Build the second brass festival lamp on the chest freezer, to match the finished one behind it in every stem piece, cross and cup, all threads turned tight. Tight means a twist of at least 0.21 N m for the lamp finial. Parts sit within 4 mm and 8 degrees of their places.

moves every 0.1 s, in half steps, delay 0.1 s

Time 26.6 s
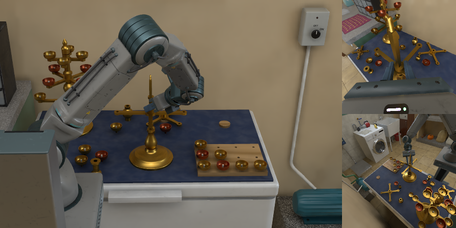C529 R485705620443561555570500572027e485609531

R500562497e537540509
R500544500e525530506
R500528500e516520504
R499518499e511514503
R499508499e506508500
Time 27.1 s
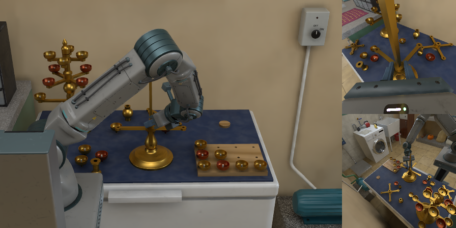C529 R485718620443561555570500572027e493618533

hold
hold
hold
R499504499500500500528
hold
R500502500
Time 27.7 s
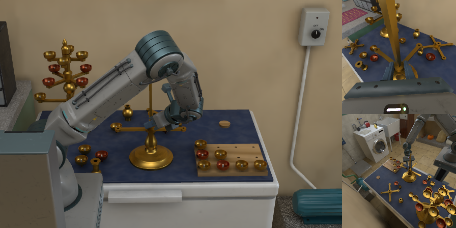C529 R485719620443561555570500572035e494619533

hold
R501496499
R511488489
R528478480497500497500
R557472475492500491500
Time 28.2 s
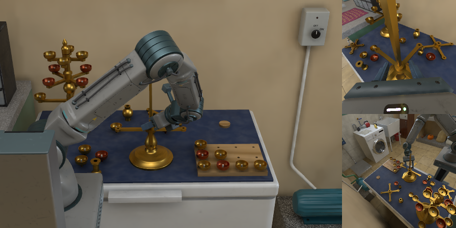C529 R485718619443561555570500572055e494618533

R581472479486500486500
R598484488479500479500
R603500496475498474500
R605518503473498473500e501512550
R605530503473500473500e510524552
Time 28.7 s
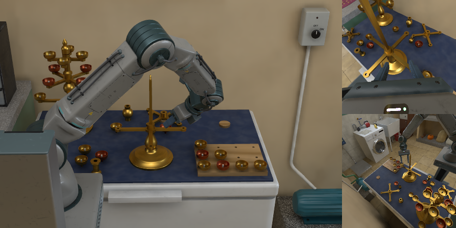C529 R506713615453576545570500572055e488614538

R605544501473500473500e514534554
R602552500475500472500e517542557
R600562499476500473500
R595564496477500474500
R579556495480500480500
